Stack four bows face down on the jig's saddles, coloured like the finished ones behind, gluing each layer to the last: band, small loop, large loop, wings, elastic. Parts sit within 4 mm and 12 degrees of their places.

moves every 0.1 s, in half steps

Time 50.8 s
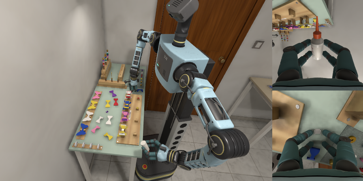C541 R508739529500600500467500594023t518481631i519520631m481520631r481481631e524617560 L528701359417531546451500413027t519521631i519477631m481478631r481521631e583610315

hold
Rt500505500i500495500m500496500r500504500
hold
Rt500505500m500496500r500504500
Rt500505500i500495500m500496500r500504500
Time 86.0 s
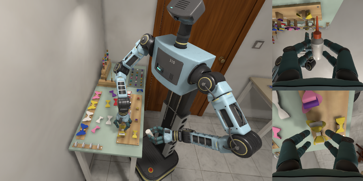C541 R488716406499600500595501469038t518473631i519527631m481527631r481472631e483651482 L536706385407531521478500402027t519521631i519477631m481478631r481521631e617634331

R332498529500528500500 L426512647500518500500
R332498529500528500500 L427512651500518500500
R334500529500528500500 L425512651500520498500e437586567
R340506528500528502500 L424510649500520498500e430580574
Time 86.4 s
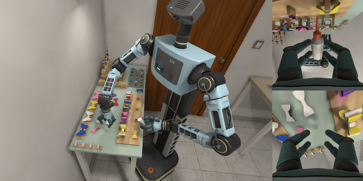C541 R461716410500600500589500455038t518473631i519527631m481527631r481472631e478646483 L524708409410530530468500405027t519521631i519477631m481478631r481521631e609649341

R368534523500528502500 L427510641500518498500
R403564517500528502500 L432510630500516500500
R445576510500522502500 L447508605500514500500
R477568507 L464506576500510500500
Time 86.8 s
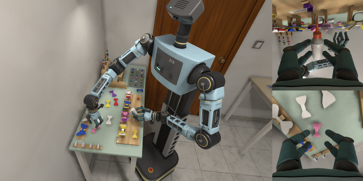C541 R442724414501600501581499442038t518473631i519527631m481527631r481472631e477645477 L512710431413530538460500408027t519521631i519477631m481478631r481521631e598660353

R496544502 L481502544
L492502521500504498500
hold
hold
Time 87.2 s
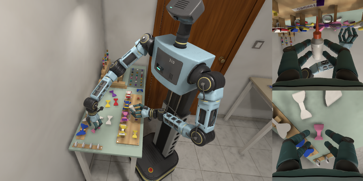C541 R441730414500600501580500440038t518473631i519527631m481527631r481472631e478646474 L509710437414531541457500410027t519521631i519477631m481478631r481521631e595662357

hold
hold
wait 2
R502498500 L504500498
hold
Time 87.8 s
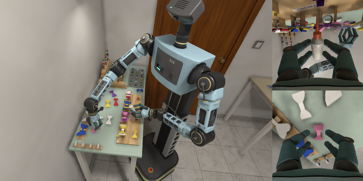C541 R441730414500600501580501440038t518473631i519527631m481527631r481472631e478646474 L509711437414531541457500410027t519521631i519477631m481478631r481521631e595662357

hold
hold
hold
R504518498 L502514502
R506538495 L502526502
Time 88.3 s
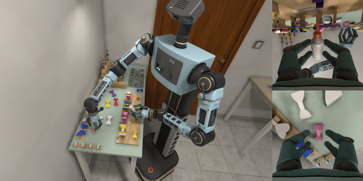C541 R441731413500600501580500440038t518473631i519527631m481527631r481472631e478646474 L510712437414531541457500410027t519521631i519477631m481478631r481521631e595662357

R506548495 L502534502
R504544496 L502532500
R502530498 L502522500
R502514500498500500500
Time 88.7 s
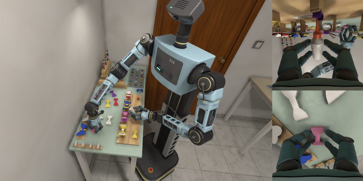C541 R442738413500600501580500440038t518473631i519527631m481527631r481472631e481647468 L510716437414531541457500410027t519521631i519477631m481478631r481521631e594662358

R502504502
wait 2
L500500500
hold
L500502498
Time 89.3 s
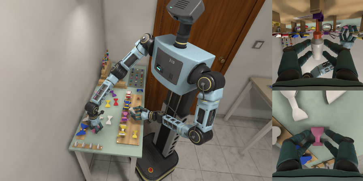C541 R442739413500600500580500440038t518473631i519527631m481527631r481472631e481647468 L509717437414531541457500410027t519521631i519477631m481478631r481521631e594663359

hold
hold
hold
hold
Rt500505500i500495500m500495500r500505500
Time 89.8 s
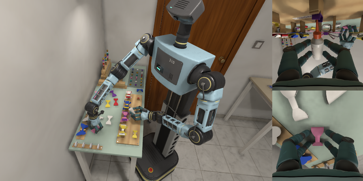C541 R442739413500600500580500440038t518473631i519527631m481527631r481472631e481647468 L509717437414531541457500410027t519521631i519477631m481478631r481521631e594663359

hold
Rt500505500i500495500m500494500r500505500
Rt500505500i500494500m500494500r500505500
Rt500501500i500498500m500498500r500501500
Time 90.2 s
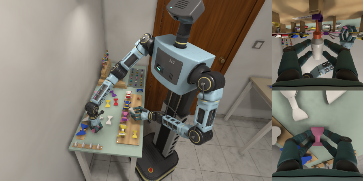C541 R442739413500600500580500440026t518479631i519522631m481521631r481478631e481647468 L509717437414531541457500410027t519521631i519477631m481478631r481521631e594663359

Rt500503499i500495499m500495499r500505499
R502496500i500495498m500495498 L502496502
R502482500 L502482502
R502464500 L504464496500498500500
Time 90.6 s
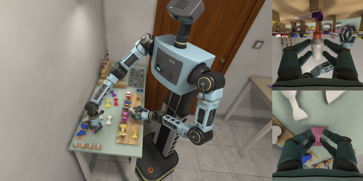C541 R442737413500600500580500440025t518479631i519521631m481520631r481478631e481647468 L509716437414531541457500410027t519521631i519477631m481478631r481521631e594663359

R502440502500496500500m500497499 L515446474500494502500
R506420503500490500500 L530440444500492502500e540470445
R525400505500482500500 L546452410500486502500e554456429
R550390512500476500500 L559468383500484500500e562444423
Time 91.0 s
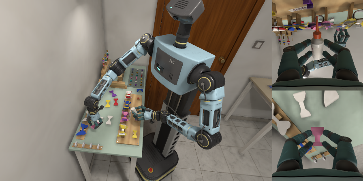C541 R443724413500600500583500445025t518479631i519521631m481521631r481478631e477645476 L514707427412531537462500408027t519521631i519477631m481478631r481521631e600659351

R591408524502472500500 L567480366500480502500e566434424
R627438536502472498500 L571486361500480502500
R652468543502474498500 L568488368500480502500
R662488548500474498500 L563490378500482502500
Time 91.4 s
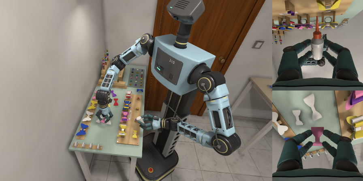C541 R463714418499600500591501458025t518479631i519521631m481521631r481478631e477645491 L525705405409531527471500404027t519521631i519477631m481478631r481521631e611647339

R664496548500474498500 L550492404500484502500
R664500546500474498500 L536494429500488502500
R666500546502476498500 L522496459
R666500548502476498500
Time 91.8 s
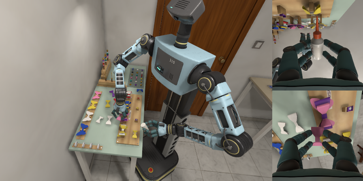C541 R486714425499600500595501470025t518479631i519521631m481521631r481478631e482647500 L530704393407531522477500403027t519521631i519477631m481478631r481521631e616639334

R666504548502476498500
R658514545500474498500
R627546536500474498500
R587576524500474498500
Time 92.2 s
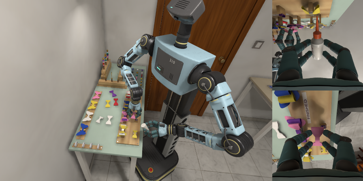C541 R511716432499600500599501484025t518479631i519521631m481521631r481478631e488651503 L531704393407531521478500403027t519521631i519477631m481478631r481521631e616639334

R548584515500480498500
R523570507500488498500
R509544505
R502522502
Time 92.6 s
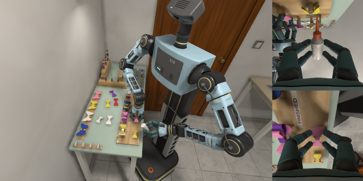C541 R517729433500600500600500492025t518479631i519521631m481521631r481478631e492654502 L531704393407531521478500403027t519521631i519477631m481478631r481521631e616639334

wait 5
R500500502
L500500502
hold
R500500502
L500498502
hold
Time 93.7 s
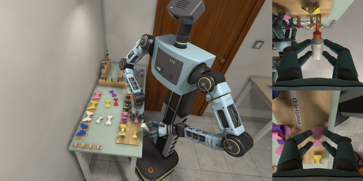C541 R517730433500600500600500492025t518479631i519521631m481521631r481478631e492654502 L530704393407531521478500403027t519521631i519477631m481478631r481521631e616639334

hold
R500508502
R500516502500498502500
R500522504
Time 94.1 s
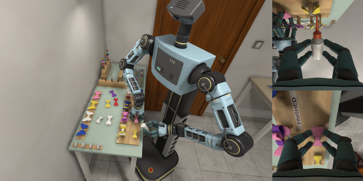C541 R517731433500600500600500493025t518479631i519521631m481521631r481478631e492654502 L530704393407531521478500403027t519521631i519477631m481478631r481521631e616639334

R500522504
hold
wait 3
Rt500501500i500499500m500498500r500503499
Rt500500501i500500501m500501500r500499500
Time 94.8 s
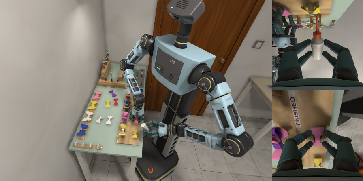C541 R516733434499600500600501493025t518479631i519521631m481521631r481478631e493655502 L530704393407531521478500403027t519521631i519477631m481478631r481521631e616639334

Rt500498500i500502500m500502500r500498500
Rt500496500i500504500m500504500r500496500
Rt500495499i500504499m500505500r500495500
Rt500496500r500497500
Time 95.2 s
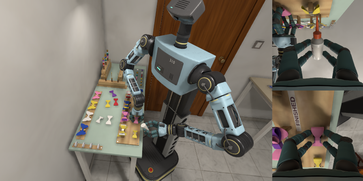C541 R516734434499600500600501493032t518476631i519524631m481524631r481475631e493655502 L530704393407531521478500403027t519521631i519477631m481478631r481521631e616639334

Ri500502500r500498500
Ri500502500
R500492500
R500476500
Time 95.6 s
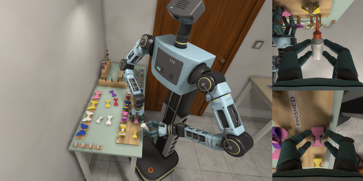C541 R516733434499600500600501493037t518473631i519527631m481527631r481473631e493655502 L530704393407531521478500403027t519521631i519477631m481478631r481521631e616639334

R500452500500504500500e485488506
R498426502500508500500
R472416503500512500500
R428420504500516500500
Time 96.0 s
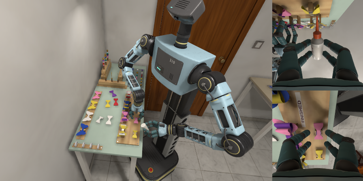C541 R514722434499600500599501489037t518473631i519527631m481527631r481473631e490652503 L530704393407530521478500403027t519521631i519477631m481478631r481521631e616639334

R384442505500518500500 L495500511
R354466506500518500500 L485498526500502500500
R340486506500518500500 L468498552500504500500
R334494507500518500500 L450496578500508500500
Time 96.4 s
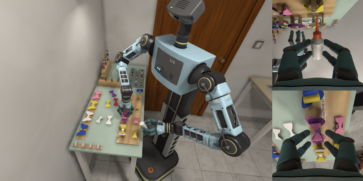C541 R491716434500600500598500479037t518473631i519527631m481527631r481473631e483645508 L527704397407530522477500403027t519521631i519477631m481478631r481521631e615641335

R334496507500518500500 L435494604500510500500e455566545
R334498507500518500500 L425492623500512500500e442574557
R334500507500518502500 L419490634500512500500e431576568
R336502507498516502500 L417490638500514498500e424572577
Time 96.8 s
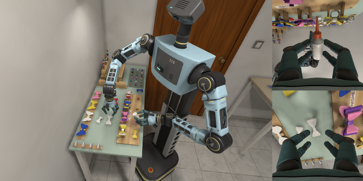C541 R464716435501600501595500469037t518473631i519527631m481527631r481473631e478640507 L515703417409530528471500404027t519521631i519477631m481478631r481521631e607653344

R354520504498516502500 L415490638500514498500e417564582
R388550505498518502500 L417490638500514498500e411554587
R428572502500516502500 L419490634500514500500
R466574502 L424492625500514500500
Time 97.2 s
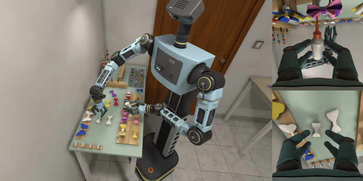C541 R445724436501600500592499460037t518473631i519527631m481527631r481473631e476641501 L500702439411530535464500407027t519521631i519477631m481478631r481521631e593662358

R490556501 L435494606500512500500
R502532502500502502500 L453494582
L470496554500506498500
hold
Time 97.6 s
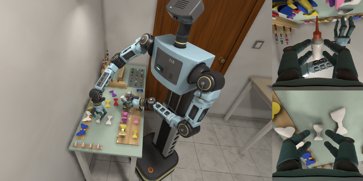C541 R445730436501600500591499459037t518473631i519527631m481527631r481473631e477643497 L492701453413530539460500409027t519521631i519477631m481478631r481521631e583665370

hold
hold
L502498500
hold
hold
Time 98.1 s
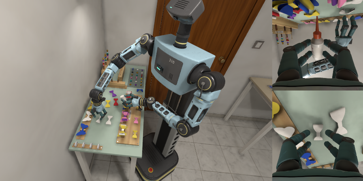C541 R445730436500600500591500459037t518473631i519527631m481527631r481473631e477643497 L492701453413531539459500409027t519521631i519477631m481478631r481521631e581665371

hold
L504498498
R504498498
hold
hold
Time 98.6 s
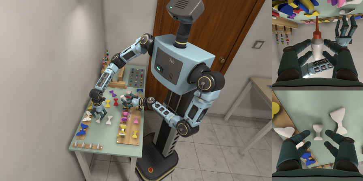C541 R445730436500600500591500459037t518473631i519527631m481527631r481473631e477643497 L492701453413531539459500409027t519521631i519477631m481478631r481521631e581665370

L504500500
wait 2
R504516498
R504536496500498502500
R504546496
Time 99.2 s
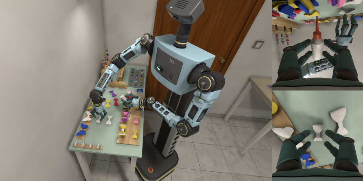C541 R445732435500600500591500459037t518473631i519527631m481527631r481473631e478644496 L492701453413531539459500409027t519521631i519477631m481478631r481521631e582665370

R504542498
R504528498
hold
R502504500
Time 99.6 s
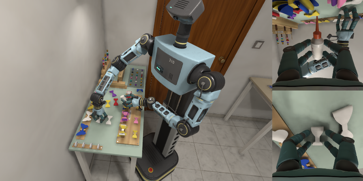C541 R445738435500600500592500460037t518473631i519527631m481527631r481473631e479646493 L492701453413531539459500409027t519521631i519477631m481478631r481521631e582665370

hold
hold
hold
Rt500505500i500496500m500495500r500505500
hold
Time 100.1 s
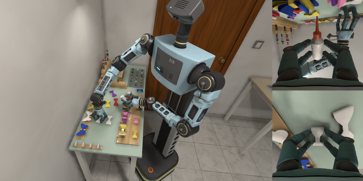C541 R445738435500600500592500460036t518474631i519527631m481526631r481474631e479646493 L492701453413531539459500409027t519521631i519477631m481478631r481521631e582665370

Rt500505500i500496500m500495500r500505500
Rt500505500i500496500m500495500r500505500
Ri500496500r500504500
Rt500501500i500499500m500499500r500501500
Rt500503499i500496499m500495498r500505498
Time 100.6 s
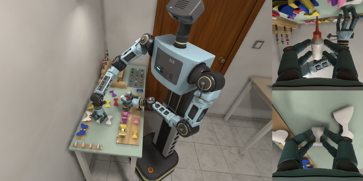C541 R445738435500600500592500460027t518480631i519523631m481521631r481478631e479646493 L492701453413531539459500409027t519521631i519477631m481478631r481521631e582665370

Ri500495499
R502490500 L505498507500502502500
R504476500 L508498521500506502500
R502456500 L515498545500510500500
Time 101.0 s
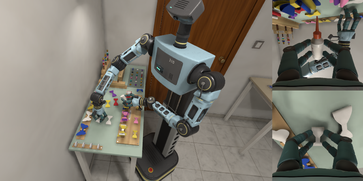C541 R445736435500600500592500460026t518480631i519522631m481521631r481479631e479646494 L493701455414530541457500409027t519521631i519477631m481478631r481521631e581665371

R502438500 L522498572500516500500
R502420500 L527498594500522500500
R502402500 L530496603500524500500e469500546
R504402500 L527498594498522500500
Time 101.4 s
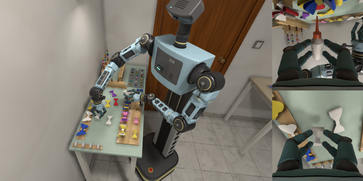C541 R445723435499600500592501460026t518480631i519522631m481521631r481479631e477642499 L496701470419531550448500415027t519521631i519477631m481478631r481521631e579666377

R504416500 L522498574498518500500
R504442498 L516498549500512500500
R504468498 L511498525
hold
